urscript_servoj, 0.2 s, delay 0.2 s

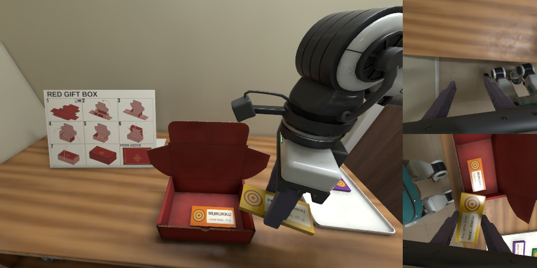R joints 109 47 -77 130 -63 103 27, 295 -170 176, 1 -2 -100, 86 -50 1, 55. L joints 131 87 -102 125 -70 112 -138, 298 379 171, 0 0 -100, 0 -100 0, 70. Torso joints 284. Base. Camera 157 -12 451, 81 -11 -57, -14 -99 0
servoj([1.8961, 0.8259, -1.3406, 2.2693, -1.0976, 1.7922, 0.4754]) # right
rq_move(145) # right
servoj([2.2934, 1.5125, -1.7809, 2.1838, -1.2274, 1.9586, -2.4065]) # left
rq_move(116) # left
set_torso([0.284])
set_base([0.000, 0.000, 0.0000])

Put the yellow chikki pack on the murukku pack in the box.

servoj([1.7680, 0.5200, -1.4319, 2.0663, -1.3062, 1.6987, 0.2353]) # right
rq_move(157) # right
servoj([2.2929, 1.5149, -1.7812, 2.1841, -1.2278, 1.9573, -2.4081]) # left
set_base([0.000, 0.000, 0.0004])
